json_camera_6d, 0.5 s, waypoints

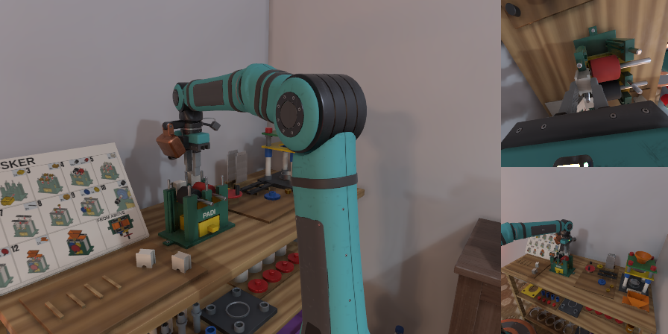R -178 12 1064, -1 97 26, 77 17 -62, 24. Base. Camera 464, 0 -97 -26
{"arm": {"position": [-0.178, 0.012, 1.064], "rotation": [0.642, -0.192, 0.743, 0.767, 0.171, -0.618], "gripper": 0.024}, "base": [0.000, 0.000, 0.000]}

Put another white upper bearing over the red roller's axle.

{"arm": {"position": [-0.178, 0.030, 1.069], "rotation": [0.642, -0.192, 0.743, 0.767, 0.161, -0.621], "gripper": 0.000}, "base": [0.000, 0.000, 0.000]}
